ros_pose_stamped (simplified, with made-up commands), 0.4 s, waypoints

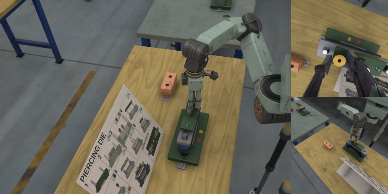R 517 0 180, 0 0 -100, -31 95 0, 37. Base. Camera 392 777 1048, 27 -63 -73, -95 -30 -8
pose: {position: {x: 0.5169, y: 0.0001, z: 0.1797}, orientation: {x: 0.156, y: -0.988, z: -0.002, w: 0.002}}
gripper: {position: 0.0373}
base: {forward: 0.0000, left: 0.0000, turn_left: 0.000}

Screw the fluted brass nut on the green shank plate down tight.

pose: {position: {x: 0.5169, y: 0.0000, z: 0.1797}, orientation: {x: 0.308, y: -0.951, z: -0.002, w: 0.001}}
gripper: {position: 0.0003}
base: {forward: -0.0002, left: -0.0001, turn_left: 0.000}
